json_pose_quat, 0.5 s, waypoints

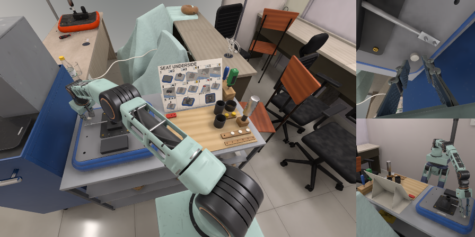R 662 507 102, 31 31 -90, -71 70 -1, 33. Base. Camera -6 118 774, 61 -14 -78, -23 -97 0
{"arm": {"position": [0.662, 0.507, 0.102], "rotation": [0.207, -0.379, 0.898, 0.083], "gripper": 0.033}, "base": [0.000, 0.000, 0.000]}

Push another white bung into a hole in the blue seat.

{"arm": {"position": [0.641, 0.443, 0.177]}}
